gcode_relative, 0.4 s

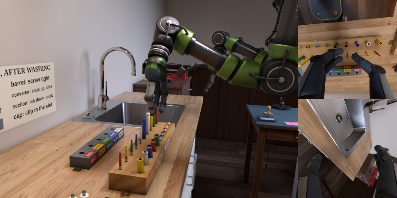R 389 -335 203, 67 -27 -70, 64 -26 72, 126, tips 0 -75 146, 12 74 147, -12 74 147. L 448 311 185, 0 0 -100, 13 99 0, 20, tips 0 19 146, 12 -18 147, -12 -18 147. Base. Camera 260 1032 365, 27 -94 -20, -96 -28 2

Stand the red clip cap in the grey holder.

T1 G91 G1 X2.1 Y-2.0 Z-1.4
T2 G91 G1 X2.1 Y-1.9 Z-0.3 A0.0 B0.0 C0.0 S20.6
M100 (base) 0.4 -0.6 0.0
